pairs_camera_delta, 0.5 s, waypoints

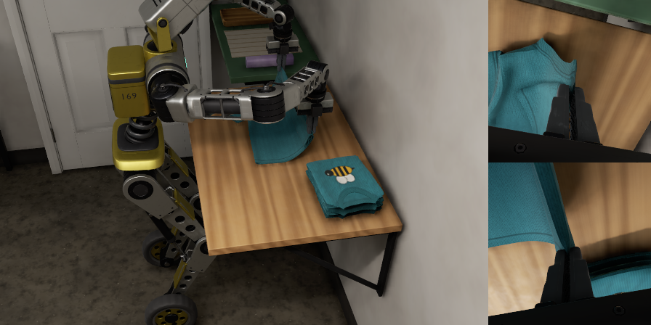R 215 -107 1817, 0 78 63, 99 -10 13, 3. L 138 -356 2124, 0 78 63, 99 -10 13, 4. Base. Camera 1186, 0 -78 -63

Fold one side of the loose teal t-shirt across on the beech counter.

R: position x=+47 y=+31 z=+36 rotation rx=+0.0 ry=+0.1 rz=-0.2 grip=+1 | L: position x=+44 y=+31 z=+35 rotation rx=+0.1 ry=+0.1 rz=-0.2 grip=-1
